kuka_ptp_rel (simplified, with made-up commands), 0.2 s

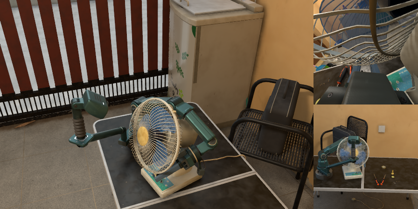R joints 21 58 59 117 -98 -33, 212 -279 128, -61 -71 -35, -59 70 -40, 24. Camera 544 -983 947, -36 76 -55, 90 43 0

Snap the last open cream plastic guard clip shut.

PTP_REL {A1 0.09, A2 0.21, A3 -2.04, A4 1.63, A5 -1.03, A6 -1.56}
GRIP(24.0)
